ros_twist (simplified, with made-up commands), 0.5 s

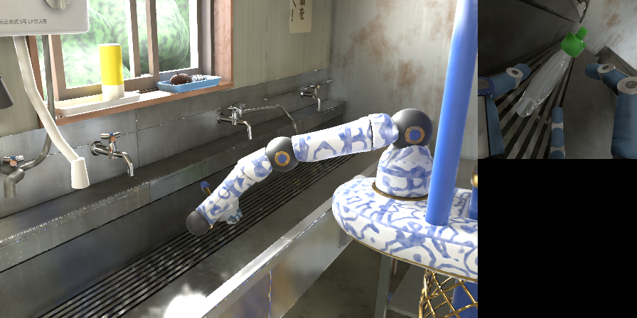R 611 31 105, 21 -97 -9, -97 -22 7, 80, tips 0 -48 147, 42 24 147, -41 24 146. Camera -205 1181 716, 54 -78 -31, -82 -57 0

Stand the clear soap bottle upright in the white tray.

twist: {linear: {x: 0.011, y: -0.049, z: -0.025}, angular: {x: 0.00, y: 0.00, z: -0.01}}
gripper: {position: 0.064}
thumb: {thumb_x: 0.000, thumb_y: 0.016, thumb_z: -0.002}
index: {index_x: -0.016, index_y: -0.008, index_z: -0.002}
middle: {middle_x: 0.016, middle_y: -0.009, middle_z: -0.002}
